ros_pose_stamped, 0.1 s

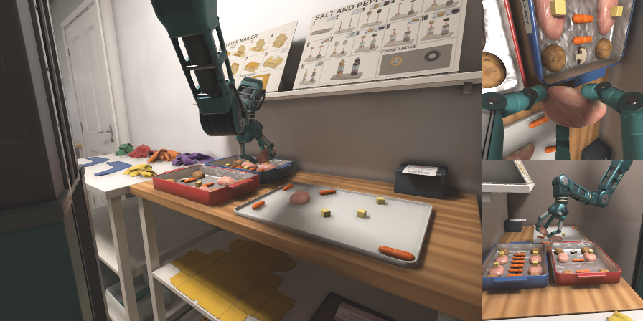R 453 361 110, 52 14 -84, 84 -25 48, 54, tips 0 -32 151, 31 18 152, -33 19 152. Base. Camera -15 -389 270, 45 87 -19, 88 -46 -5
pose: {position: {x: 0.4533, y: 0.3609, z: 0.1104}, orientation: {x: 0.747, y: 0.602, z: 0.258, w: 0.115}}
gripper: {position: 0.0539}
thumb: {thumb_x: 0.0000, thumb_y: -0.0317, thumb_z: 0.1514}
index: {index_x: 0.0308, index_y: 0.0178, index_z: 0.1517}
middle: {middle_x: -0.0332, middle_y: 0.0192, middle_z: 0.1518}
base: {forward: 0.0000, left: 0.0000, turn_left: 0.000}

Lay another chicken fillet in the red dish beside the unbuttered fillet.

pose: {position: {x: 0.4223, y: 0.4032, z: 0.1104}, orientation: {x: 0.837, y: 0.491, z: 0.227, w: 0.087}}
gripper: {position: 0.0388}
thumb: {thumb_x: 0.0000, thumb_y: -0.0275, thumb_z: 0.1500}
index: {index_x: 0.0199, index_y: 0.0164, index_z: 0.1490}
middle: {middle_x: -0.0210, middle_y: 0.0138, middle_z: 0.1485}
base: {forward: -0.0001, left: 0.0000, turn_left: 0.000}
